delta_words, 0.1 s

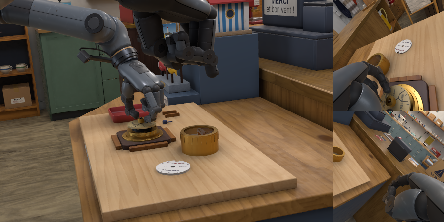R 7 110 523, 7 100 5, 81 -9 59, 0, tips 35 77 95, 30 110 120, 6 40 65, -13 38 60. L -73 290 999, -1 100 1, -76 -2 65, 15, tips 17 -24 108, 26 -68 109, 6 -44 75, -13 -40 67. Camera 1195, -2 26 96, 100 7 0

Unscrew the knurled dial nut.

R right 0t500500500i500500500m500500500r500499501 L right 1 near 3 tipnear 1 cw 22t500501500i500500500m500500499r500500500
